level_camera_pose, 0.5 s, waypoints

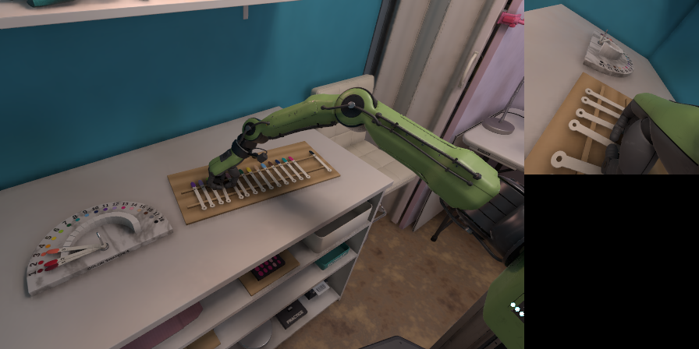R -96 649 705, -2 100 -1, -97 -2 -25, 0, tips 17 35 106, 19 56 108, 6 44 70, -10 40 63. Base. Camera 659, 3 64 77, 100 -4 0
R476662426498600499403498475000t500500500i500500500m500500500r500500500 B500500500

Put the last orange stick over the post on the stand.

R476657426498600497405498470000t500502500i500499499
